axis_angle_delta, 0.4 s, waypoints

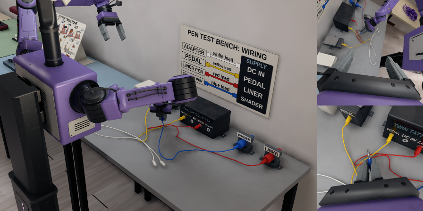R 509 -90 89, 40 32 -86, 62 -79 0, 12. L 469 208 407, -11 -66 -74, -97 -11 24, 94. Base. Camera -532 -1237 1023, 58 65 -49, 75 -66 0

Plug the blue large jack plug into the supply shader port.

right position: 5.3 -15.9 -1.7; rotation: -0.02 0.00 -1.00 33.5; gripper: 0.0
left position: 0.0 0.0 0.0; rotation: 0.80 -0.60 0.01 0.1
base: 0.0 0.0 0.0
